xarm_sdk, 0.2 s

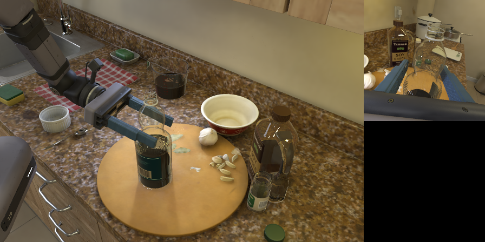R 448 160 177, 87 -43 -24, -44 -90 3, 76. Camera 470 -424 655, 4 79 -61, 100 -4 1
arm.set_servo_cartesian([448.3, 159.7, 177.0, 172.8, -75.8, -18.9])
arm.set_gripper_position(506)

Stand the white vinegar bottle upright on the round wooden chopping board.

arm.set_servo_cartesian([448.4, 159.8, 176.5, 172.3, -75.8, -18.4])
arm.set_gripper_position(636)
